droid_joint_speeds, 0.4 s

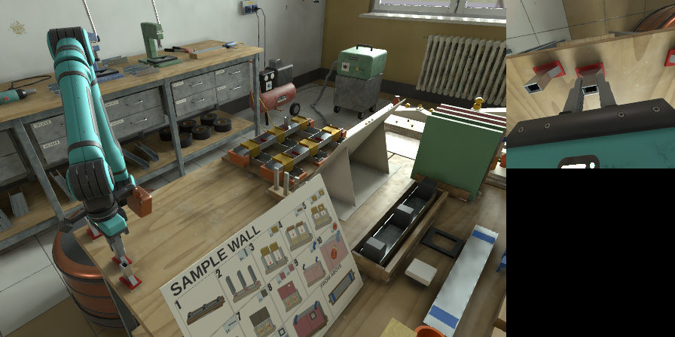R joints 42 -2 118 0 64 -116, 465 -363 50, 0 0 -100, -96 28 0, 23. Base. Camera 1058 -745 664, -36 76 -53, 91 41 -4

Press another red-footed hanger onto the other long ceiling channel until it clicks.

[0.00, -0.02, -0.04, 0.00, 0.07, 0.00, 1.00, 0.000, 0.000, 0.000]
